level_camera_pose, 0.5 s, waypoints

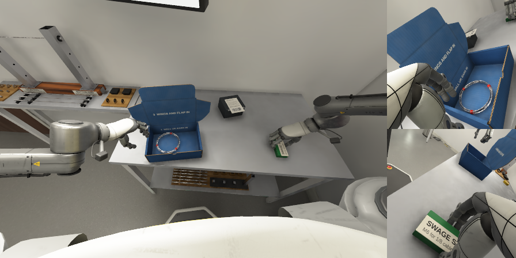R 434 597 346, -1 100 0, -100 -1 4, 46, tips 13 19 134, 25 80 135, 6 80 135, -11 79 132. L -225 481 304, 12 99 12, -58 17 -80, 48, tips 13 -18 134, 25 -83 135, 7 -83 135, -11 -84 132. Base. Head -6 53. Camera 1398, 0 80 60, 100 0 0
R608649337499600500400499504046t500500500i500500500m500500500r500500500 L444620326512599512442517420048t500500500i500500500m500500500r500500500 B500500500 E500500

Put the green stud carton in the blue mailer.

R609637337499600500400499504031t501514498i499491499m500496500r500497499 Li500501500
